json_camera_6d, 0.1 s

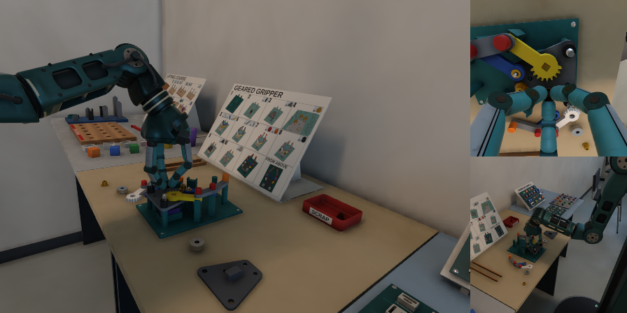R -149 53 592, -7 95 31, -100 -5 -6, 6, tips 0 -11 152, 10 6 151, -10 6 151. Base. Camera 318, 7 -95 -31
{"arm": {"position": [-0.149, 0.053, 0.592], "rotation": [0.041, 0.311, -0.950, -0.997, -0.054, -0.061], "gripper": 0.006, "thumb": [0.000, -0.011, 0.152], "index": [0.010, 0.006, 0.151], "middle": [-0.010, 0.006, 0.151]}, "base": [0.000, 0.000, 0.000]}

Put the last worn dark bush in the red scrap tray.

{"arm": {"position": [-0.149, 0.044, 0.589], "rotation": [0.042, 0.310, -0.950, -0.997, -0.054, -0.061], "gripper": 0.000, "thumb": [0.000, -0.001, 0.147], "index": [-0.003, -0.001, 0.144], "middle": [0.002, -0.001, 0.144]}, "base": [0.000, 0.000, 0.000]}
